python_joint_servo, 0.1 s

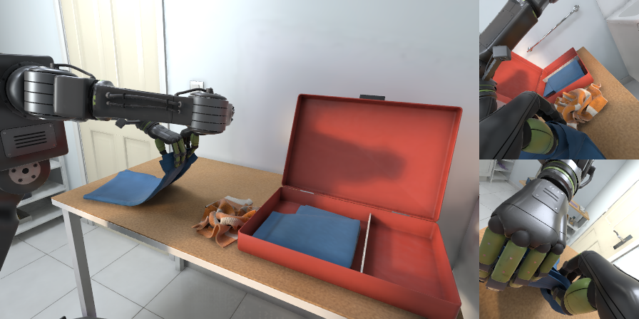R joints 80 56 -88 85 130 -65 -73, 477 -218 174, -3 16 -99, 2 99 16, 0, tips 17 46 121, 22 61 126, 3 58 125, -12 54 121, -27 56 109. L joints 69 1 -84 92 59 -46 14, 375 -240 175, 4 -24 -97, -18 95 -24, 0, tips 14 -47 121, 21 -59 126, 4 -57 125, -13 -52 122, -27 -53 109. Torso joints 469. Base. Camera -293 -843 501, 84 44 -33, 48 -88 4
right.servo_j([1.390, 0.985, -1.545, 1.485, 2.260, -1.127, -1.274])
right.gripper.move(0.000)
right.move_thumb(0.017, 0.046, 0.121)
right.move_index(0.022, 0.061, 0.126)
right.move_middle(0.003, 0.058, 0.125)
right.move_ring(-0.012, 0.054, 0.121)
right.move_little(-0.027, 0.056, 0.109)
left.servo_j([1.207, 0.013, -1.465, 1.612, 1.022, -0.802, 0.242])
left.gripper.move(0.000)
left.move_thumb(0.014, -0.047, 0.121)
left.move_index(0.021, -0.059, 0.126)
left.move_middle(0.004, -0.057, 0.125)
left.move_ring(-0.013, -0.052, 0.122)
left.move_little(-0.027, -0.053, 0.109)
torso.move(0.469)
base.move(0.000, 0.000, 0.000)

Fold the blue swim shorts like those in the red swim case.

right.servo_j([1.443, 0.967, -1.545, 1.549, 2.238, -1.119, -1.174])
right.move_thumb(0.018, 0.065, 0.112)
right.move_index(0.020, 0.044, 0.119)
right.move_middle(0.004, 0.052, 0.122)
right.move_ring(-0.012, 0.055, 0.121)
left.servo_j([1.244, 0.080, -1.437, 1.723, 1.031, -0.852, 0.299])
left.move_thumb(0.018, -0.067, 0.111)
left.move_index(0.020, -0.041, 0.119)
left.move_middle(0.005, -0.049, 0.122)
torso.move(0.468)
